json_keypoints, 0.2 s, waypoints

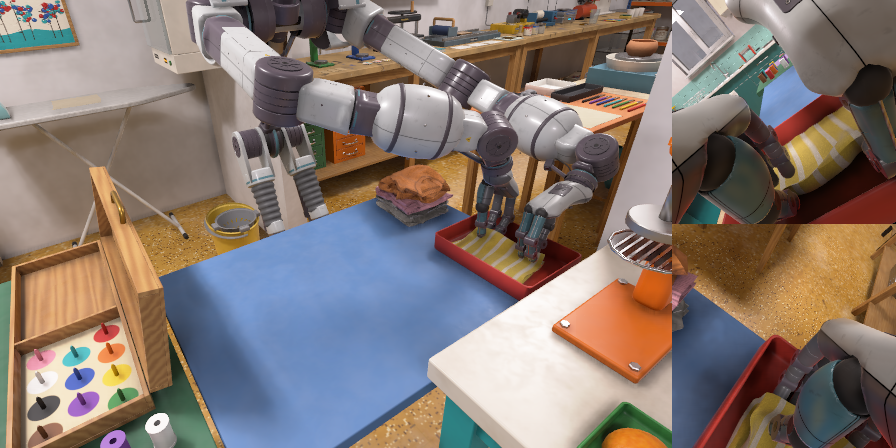R 777 141 39, 7 -30 -95, -2 95 -30, 16, tips 21 40 153, 30 76 154, 6 76 154. L 896 145 38, 8 -31 -95, -2 95 -32, 15, tips 21 -40 153, 30 -76 154, 6 -75 154. Base. Camera 1302 -621 585, -73 46 -51, 55 83 -5
{"right": {"points": [768.7, 177.0, 153.0, 777.8, 123.8, 44.4, 777.1, 157.9, 33.5], "thumb": [21.1, 39.9, 153.1], "index": [29.9, 76.2, 154.4], "middle": [5.7, 75.9, 154.2]}, "left": {"points": [886.2, 182.9, 151.5, 895.2, 161.8, 32.5, 896.0, 128.9, 43.5], "thumb": [21.2, -40.4, 153.4], "index": [30.0, -75.6, 154.2], "middle": [5.5, -75.4, 154.2]}, "base": [0.0, 0.0, 0.000]}

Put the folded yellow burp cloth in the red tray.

{"right": {"points": [768.6, 179.0, 153.0, 777.8, 123.6, 45.1, 777.0, 162.1, 32.8], "thumb": [21.1, 36.9, 153.1], "index": [29.9, 79.2, 154.4], "middle": [5.7, 79.9, 154.2]}, "left": {"points": [886.1, 184.7, 152.6, 895.1, 166.6, 32.6, 896.1, 128.1, 45.3], "thumb": [21.2, -36.4, 153.4], "index": [30.0, -79.5, 154.2], "middle": [5.5, -79.4, 154.1]}}
